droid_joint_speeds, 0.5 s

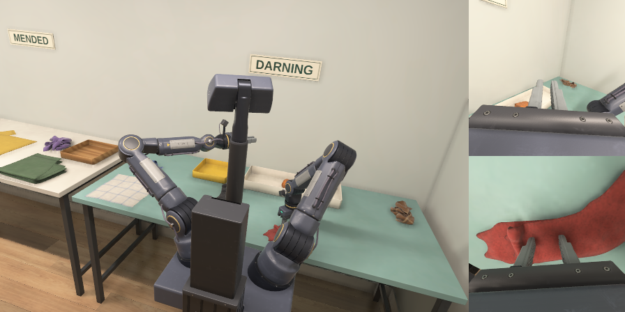R joints 1 33 10 117 -40 41 -6, 401 -170 17, 0 0 -100, 71 -70 0, 41. L joints 67 37 101 118 161 0 148, 482 59 397, 64 -77 0, -77 -64 0, 13. Torso joints 457. Base. Camera -789 -181 861, 89 22 -40, 28 -96 8

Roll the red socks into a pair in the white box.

[0.00, 0.01, 0.00, -0.01, 0.00, 0.00, -0.01, 0.65, 0.00, 0.00, 0.00, 0.00, 0.00, 0.00, 0.00, 0.88, 0.000, 0.000, 0.000, 0.000]
